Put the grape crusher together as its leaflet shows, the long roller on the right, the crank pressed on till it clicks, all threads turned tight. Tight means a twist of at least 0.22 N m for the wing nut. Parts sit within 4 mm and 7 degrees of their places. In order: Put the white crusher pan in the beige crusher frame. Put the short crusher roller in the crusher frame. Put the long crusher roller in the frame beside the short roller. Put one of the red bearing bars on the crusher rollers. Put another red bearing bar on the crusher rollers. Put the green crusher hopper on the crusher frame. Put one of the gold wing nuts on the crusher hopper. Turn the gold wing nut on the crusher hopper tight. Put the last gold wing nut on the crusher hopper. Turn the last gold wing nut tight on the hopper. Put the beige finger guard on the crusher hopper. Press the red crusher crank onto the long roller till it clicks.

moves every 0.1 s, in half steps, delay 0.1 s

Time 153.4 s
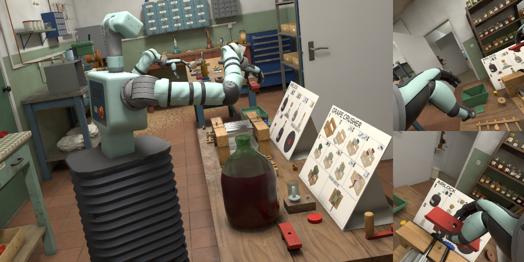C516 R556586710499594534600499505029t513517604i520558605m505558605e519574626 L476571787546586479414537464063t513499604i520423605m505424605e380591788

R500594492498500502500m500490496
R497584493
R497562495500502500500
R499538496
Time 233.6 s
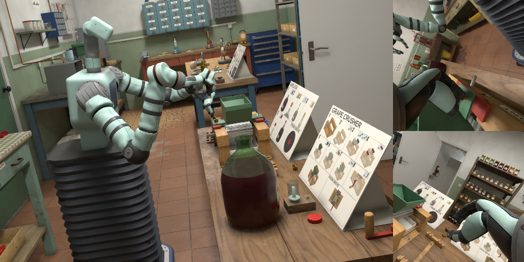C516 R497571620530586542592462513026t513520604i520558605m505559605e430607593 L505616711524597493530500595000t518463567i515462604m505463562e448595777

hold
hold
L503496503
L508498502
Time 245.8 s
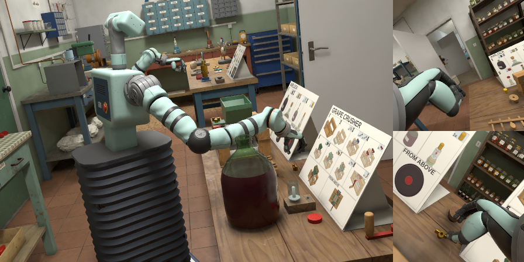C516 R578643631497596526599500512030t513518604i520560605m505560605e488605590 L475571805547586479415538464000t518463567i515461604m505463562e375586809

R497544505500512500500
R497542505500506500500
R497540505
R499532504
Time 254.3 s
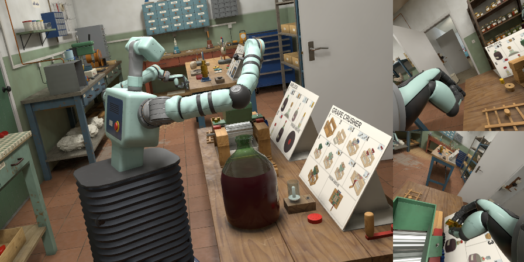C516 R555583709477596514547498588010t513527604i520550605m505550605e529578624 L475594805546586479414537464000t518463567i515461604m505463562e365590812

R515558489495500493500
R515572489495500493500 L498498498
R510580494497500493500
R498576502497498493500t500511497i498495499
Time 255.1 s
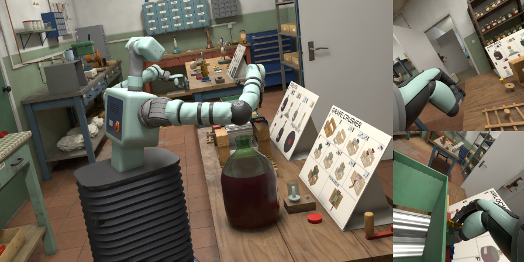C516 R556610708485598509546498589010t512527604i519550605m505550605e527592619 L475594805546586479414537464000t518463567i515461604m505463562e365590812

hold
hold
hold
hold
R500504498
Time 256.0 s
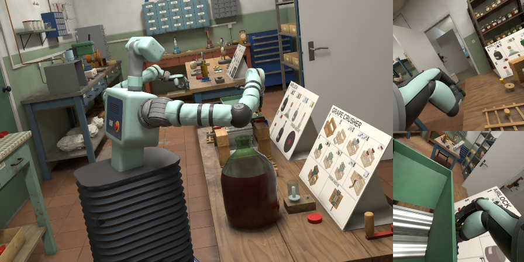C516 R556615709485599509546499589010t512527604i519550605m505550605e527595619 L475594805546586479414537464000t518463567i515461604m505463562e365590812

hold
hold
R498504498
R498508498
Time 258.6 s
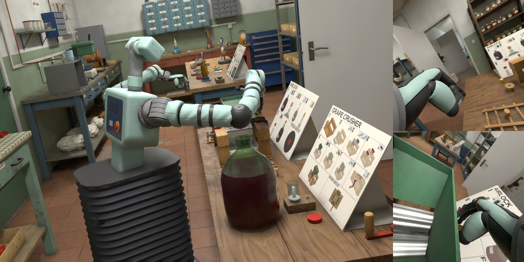C516 R556615709486599509546499589026t512520604i520559605m505558605e527595619 L475594805546586479414537464000t518463567i515461604m505463562e365590812

R498464498
R498474498
R498484498
hold
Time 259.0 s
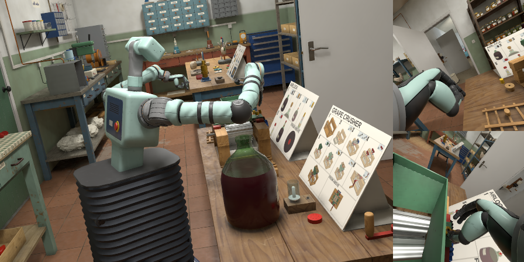C516 R556608709486599509546499589026t512520604i520559605m505558605e528591620 L475594805546586479414537464000t518463567i515461604m505463562e365590812

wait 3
Rt504501501i500503500m501501501
Rt525513498i502519500m501511503
Rt541530488i502538494m500533502
Rt540545473i502553479m499558489
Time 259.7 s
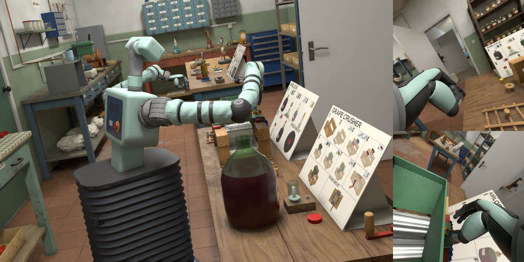C516 R556607709486599509546499589028t519522605i520564606m506561606e528590620 L475594805546586479414537464000t518463567i515461604m505463562e365590812

Rt519552463i501540480m498556480
Rt496544466i500523484m498538480
Rt490525480i500508493m499516487
Rt493509493i499500501m499504496
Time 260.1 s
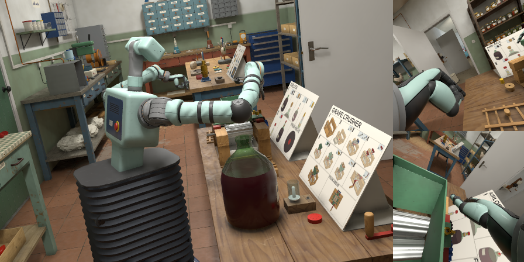C516 R556607709485599509546499589031t559575570i522615587m504623592e528590620 L475594805546586479414537464000t518463567i515461604m505463562e365590812

Rt497495505i494481514m499481513
Rt494483511i491454523m499440514
Rt485471511i494434517m501416486
Rt475463502i498441506m502432462
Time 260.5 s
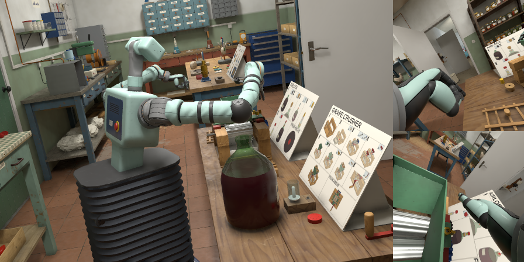C516 R556607709485599509546499589010t548580569i517600599m503605603e528590620 L475594805546586479414537464000t518463567i515461604m505463562e365590812

Rt475469495i500463498m502467460
Rt483479494i501485497
Rt490489497i500496499m501499493
Rt496497497i501497499m500500497
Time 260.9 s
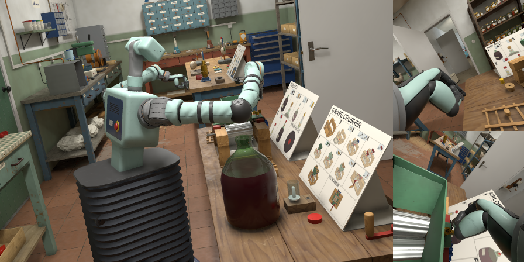C516 R556607709486599509546499589000t523542571i514543606m505537565e528590620 L475594805546586479414537464000t518463567i515461604m505463562e365590812

R500498500504494501500t498499498
R503500503508482502500t499499499
R505502503510472502500t498499498
R507504504512468503500t499499499
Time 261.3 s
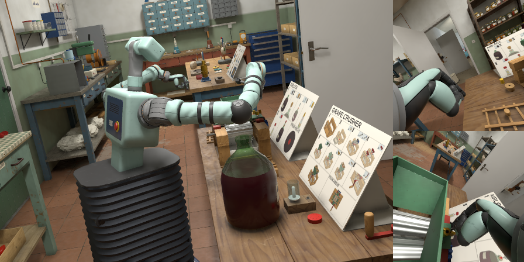C516 R556607710484598511540497592000t519538569i515540605m505537563e528592620 L475594805546586479414537464000t518463567i515461604m505463562e365590812

R507504506511466505500
R507504506511464505500
R507506506514464503500
R505512505512466503500
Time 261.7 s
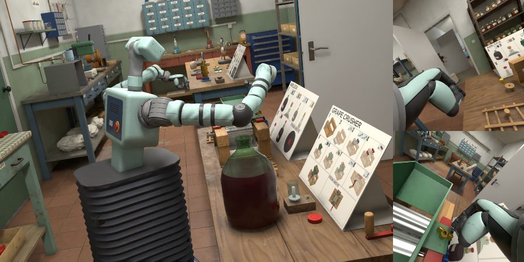C516 R558609711478596514515489598000t518537568i515540605m505537563e528596626 L475594805546586479414537464000t518463567i515461604m505463562e365590812

R503518503510474502500
R502526500504488501500
R503522497500496500500
R507508489
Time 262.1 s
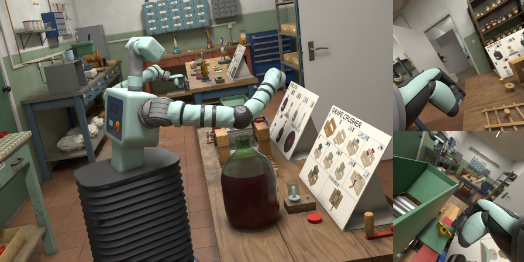C516 R559613712473595516496482598000t518537568i515540605m505537563e528600631 L475594805546586479414537464000t518463567i515461604m505463562e365590812

R506498481
R506496473
R499498469
R489498469i499500500
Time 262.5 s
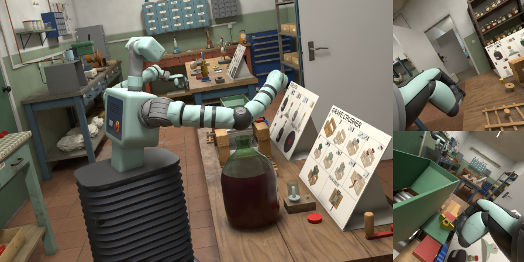C516 R561615709473595516495482598000t518537568i515543605m505537563e528600629 L475594805546586479414537464000t518463567i515461604m505463562e365590812

R479498475
R471498485i500497499
R468498497
R467498509i501496499
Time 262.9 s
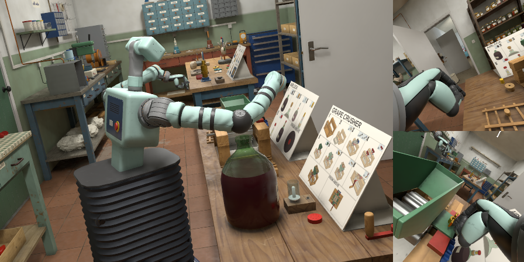C516 R557615704474595516496482598000t518537568i514545606m505537563e527602623 L475594805546586479414537464000t518463567i515461604m505463562e365590812

R473496521i501496499
R486496528i501496499
R497496530i500499500
R508498528i499501500
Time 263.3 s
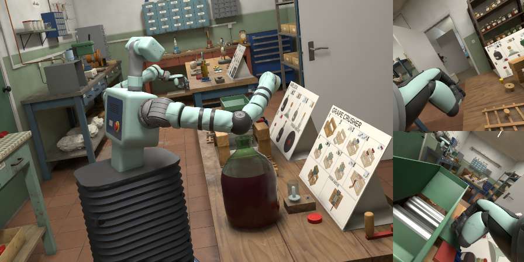C516 R552615708473595516496483598000t518537568i515536603m505537563e527603624 L475594805546586479414537464000t518463567i515461604m505463562e365590812

R520498521i499502501
R528498512
R531498499i499502501
R530498486i499502501
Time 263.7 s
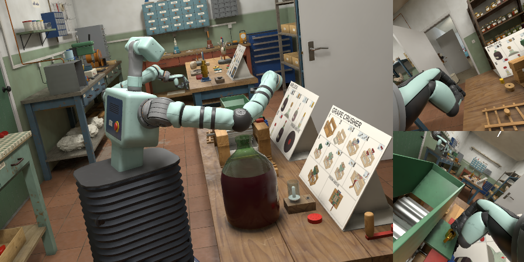C516 R556615713473595516495482598000t518537568i515537603m505537563e528602630 L475594805547586479415538464000t518463567i515461604m505463562e365590812

R522498476i499503501
R511496468
R500496465
R487498468
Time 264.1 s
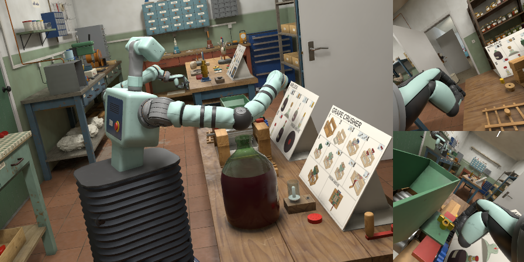C516 R561615709473595516496483598000t518537568i514543605m505537563e528601630 L475594805546586479414537464000t518463567i515461604m505463562e365590812

R477498476i500497499
R471498485i500496499
R468496497
R470496508i500496499
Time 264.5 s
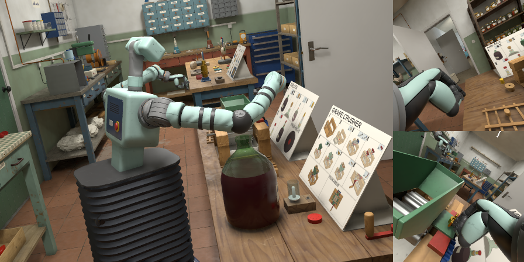C516 R557615704474595516496483598000t518537568i514543605m505537563e527602623 L475594805546586479414537464000t518463567i515461604m505463562e365590812

R475496519i500498499
R486498528
R497498530
R508498528i499504502
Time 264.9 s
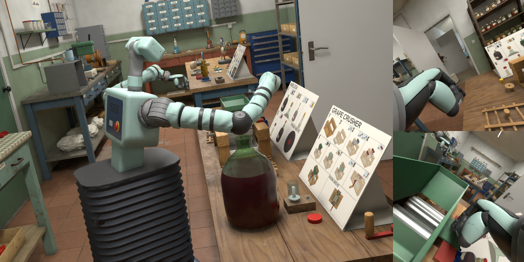C516 R552615708473595516496483598000t518537568i515535603m505537563e527603624 L475594805546586479414537464000t518463567i515461604m505463562e365590812

R520498521i499506503
R528498512i498507503
R523498505
R512498501i499503501
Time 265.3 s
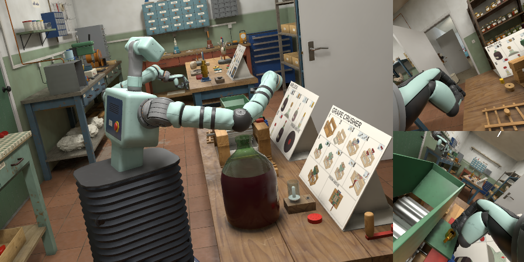C516 R556615713473595516495483598000t518537568i515539604m505537563e528602630 L475594805546586479415537464000t518463567i515461604m505463562e365590812

hold
hold
hold
R511498488
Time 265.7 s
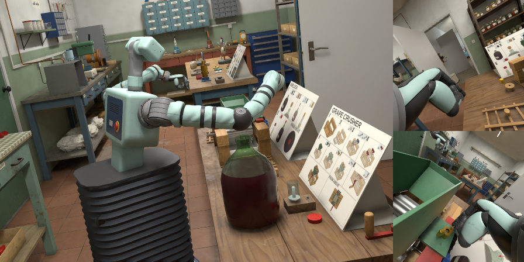C516 R558615713473595516495483598000t518537568i514542605m505537563e528601631 L475594805546586479414537464000t518463567i515461604m505463562e365590812

R519498480i500499499
R516498473i500498499
R507498467
R493496466
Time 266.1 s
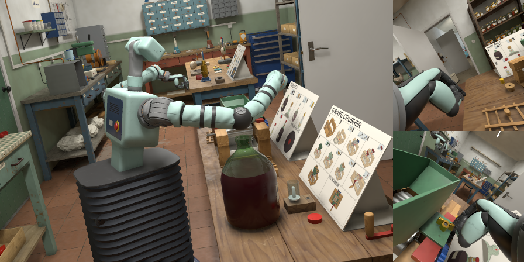C516 R561615710473595516496483598000t518537568i514544605m505537563e528601630 L475594805546586479414537464000t518463567i515461604m505463562e365590812

R482496471i500496499
R473496482
R469498491
R469498503
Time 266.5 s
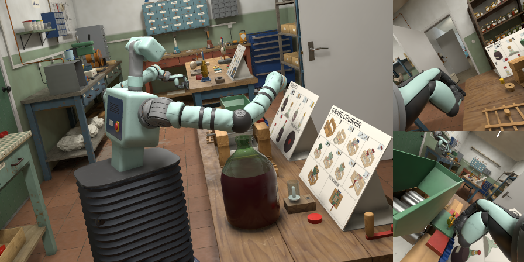C516 R558615705474595516496482598000t518537568i514544606m505537562e527602624 L475594805546586479414537464000t518463567i515461604m505463562e365590812

R470496514i501496498
R478496524i500497499
R491498529
R504498530i499502501
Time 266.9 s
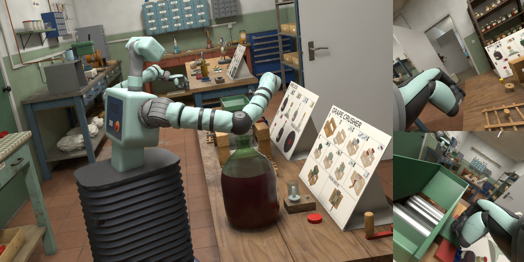C516 R553615707473595516496483598000t518537568i515536603m505537563e526603623 L475594805546586479414537464000t518463567i515461604m505463562e365590812

R515498526i499503501
R523498515i500502500
R529498507i500502500
R530498494i499503500
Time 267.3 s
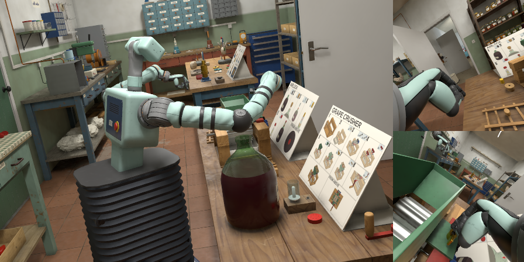C516 R555616713473595516495483598000t518536568i515536603m505537563e528602629 L475594805546586479414537464000t518463567i515461604m505463562e365590812

R527498479
R517498469
R505496466i499502500
R493496468
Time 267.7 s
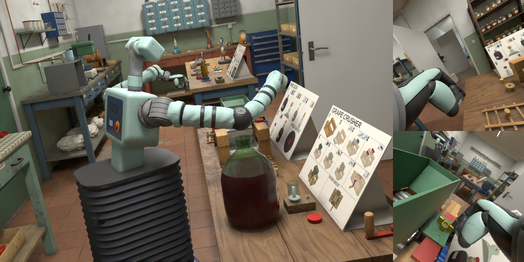C516 R561616710473595516496483598000t518537568i515539604m505537563e528601630 L475594805546586479414537464000t518463567i515461604m505463562e365590812

R482496471i499502500
R474498480
R470498489i499502501
R469498503
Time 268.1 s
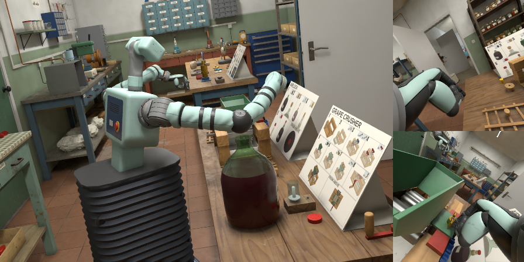C516 R558616704474595516496482598000t518537568i515539604m505537563e527602623 L475594805546586479414537464000t518463567i515461604m505463562e365590812

R472496516i499503501
R480496524i499504501
R491496529
R504498530
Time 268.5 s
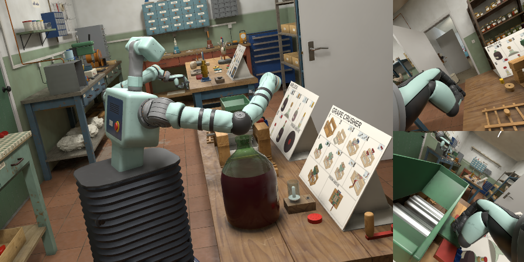C516 R553616707473595516496483598000t518537568i515539604m505537563e526603623 L475594805546586479414537464000t518463567i515461604m505463562e365590812

R513498525i499505501
R523498517
R529498507
R528498492i499505502
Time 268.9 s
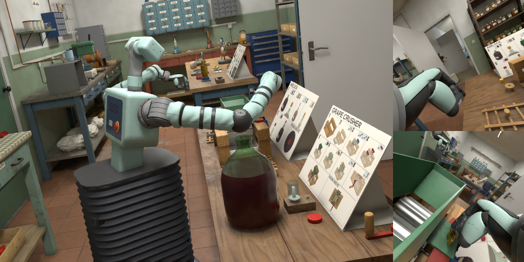C516 R555616713473595516495483598000t518537568i515538604m505537563e528602629 L475594805546586479415538464000t518463567i515461604m505463562e365590812

R525498481i499506502
R516498473
R505498470
R496498472i500497499
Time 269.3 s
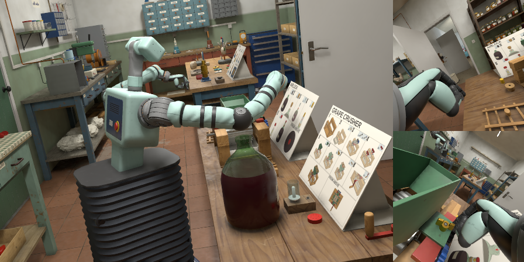C516 R561616710473595516495483598000t518537568i513546606m505537563e528601630 L475594805546586479414537464000t518463567i515461604m505463562e365590812

R491496477i500495499
R487496483i501493498
R483498486i501493498
R482498490i501493498
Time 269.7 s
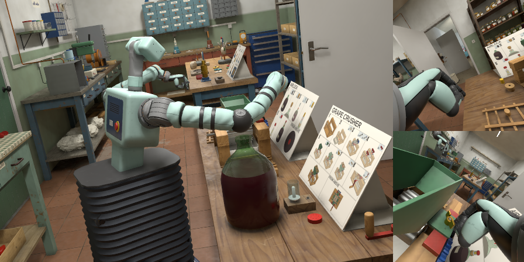C516 R560616706473595516496483598000t518537568i513547606m505537563e527602625 L475594805546586479414537464000t518463567i515461604m505463562e365590812

R483496492i501494498
R485496495i501493498
Ri501492498
Ri501491497
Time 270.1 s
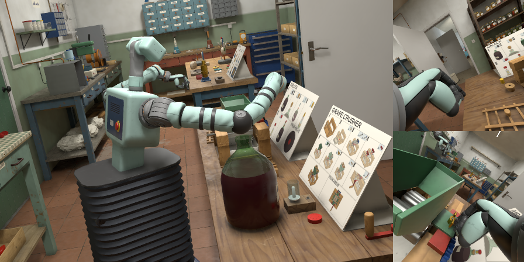C516 R558616705474595516496483598000t518537568i514545606m505537563e527602623 L475594805546586479414537464000t518463567i515461604m505463562e365590812

Ri501492497
hold
Ri502490497 Lt499500506i499492502m500500503
Ri502488496 Lt498507524i500476504m499497518
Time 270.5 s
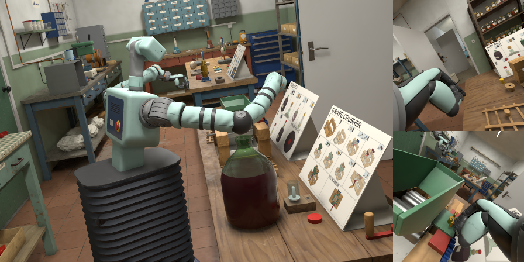C516 R558616704474595516496482598000t518537568i513547606m505537563e527602623 L475594805546586479414537464000t518463568i515461604m505463563e364590812

Lt496527536i502465503m499479536
Lt496543529i504459499m500459537
Ri502487496 Lt497540515i504472498m501451525
Lt498526502i504480496
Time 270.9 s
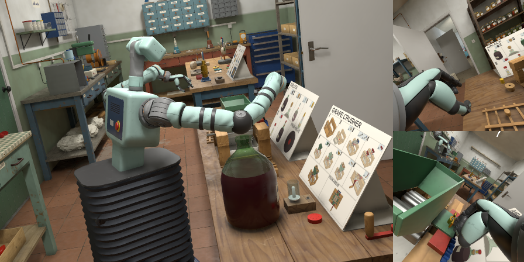C516 R558616704474595516496483598000t518537568i513546606m505537563e527602623 L475594805546586479414537464048t514492604i516425608m504438602e364590812

Ri502486495 Lt499512498m501481501
Ri503485495
Ri503484494
Ri503484494 Lt500501500
